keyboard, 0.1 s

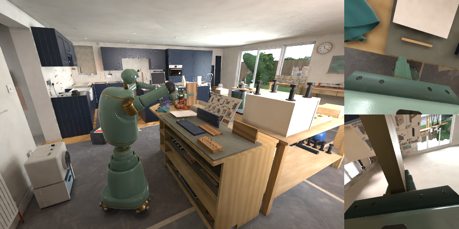R 197 272 1422, 90 -1 43, -43 1 90, 18. L -125 444 1618, 24 97 9, 43 -2 -90, 0. Base. Camera 1431, 0 32 95, 100 1 0

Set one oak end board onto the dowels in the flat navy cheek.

R> x18 B -20 9 0.0
